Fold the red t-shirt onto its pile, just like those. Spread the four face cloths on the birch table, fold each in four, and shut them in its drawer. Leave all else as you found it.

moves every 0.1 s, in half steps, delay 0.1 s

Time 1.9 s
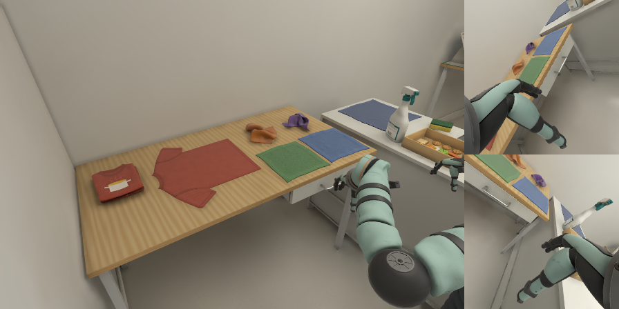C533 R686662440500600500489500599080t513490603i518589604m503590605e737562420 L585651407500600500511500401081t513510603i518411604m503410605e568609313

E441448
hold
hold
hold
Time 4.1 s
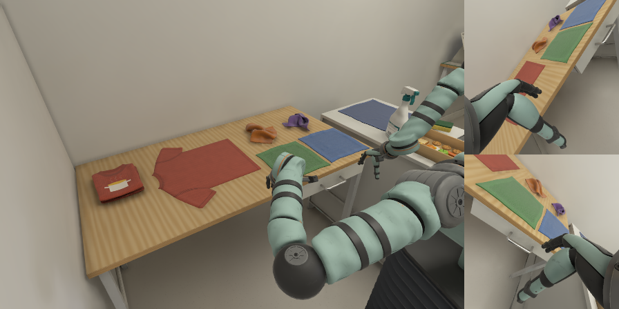C533 R622662460500600500475500597080t513490603i518589604m503590605e675561448 L527651413500600500525500403081t513510603i518411604m503410605e523609317

B541557527
B540557527
B539556527
B538555527
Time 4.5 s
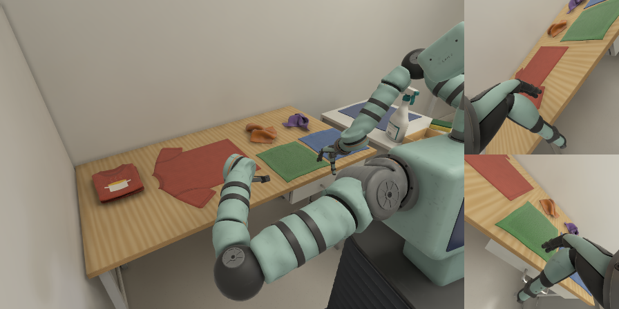C533 R584662468500600500466500594080t513490603i518589604m503590605e638561460 L492651413500600500534500406081t513510603i518411604m503410605e497609316

B538553526
B536550524
B533547522
B530543521
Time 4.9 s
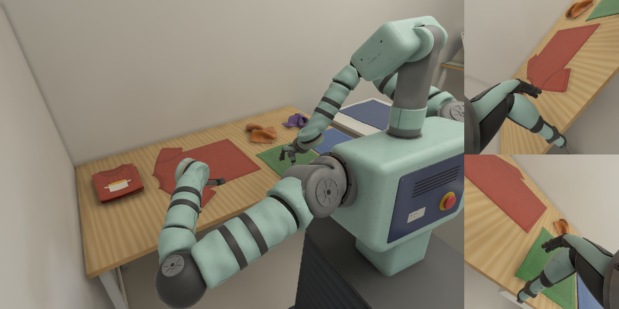C533 R547662472500600500459500591080t513490603i518589604m503590605e602561468 L460651409500600500541500409081t513510603i518411604m503410605e473609314

B528538519
B524534516
B521529514
B517523512
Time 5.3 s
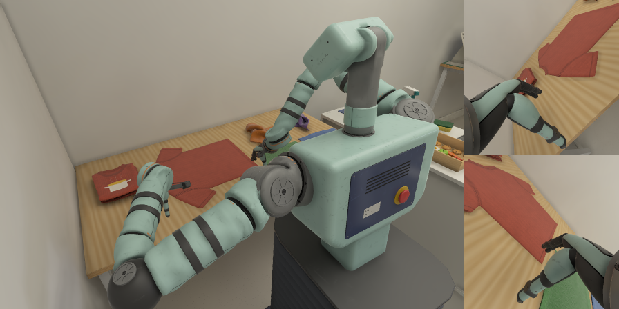C533 R520662473500600500454500589080t513490603i518589604m503590605e575561472 L437651405500600500546500411081t513510603i518411604m503410605e456609311

B513517509
B509512505
B504506502
hold
